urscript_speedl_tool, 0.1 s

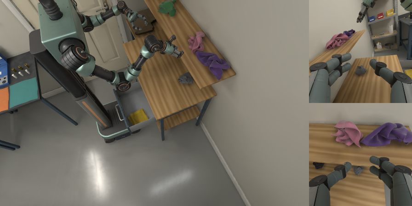R 94 861 785, 64 67 38, 51 0 -86, 37, tips 0 -27 145, 12 27 146, -12 26 146. L -146 929 1097, 67 17 -73, -73 37 -58, 37, tips 0 28 146, 12 -27 146, -12 -27 146. Base. Camera 2148, -6 90 44, 100 6 0

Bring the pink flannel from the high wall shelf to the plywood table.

speedl(in_tool([-0.004, -0.001, -0.013, 0.00, 0.00, 0.00]), a=5) # right
rq_move(181) # right
set_thumb([0.000, 0.000, 0.000]) # right
set_index([0.000, 0.000, 0.000]) # right
set_middle([0.000, 0.000, 0.000]) # right
speedl(in_tool([0.008, 0.009, -0.005, 0.00, 0.00, 0.00]), a=5) # left
rq_move(179) # left
set_thumb([0.000, 0.000, 0.000]) # left
set_index([0.000, 0.000, 0.000]) # left
set_middle([0.000, 0.000, 0.000]) # left
set_base([0.069, 0.000, 0.00])
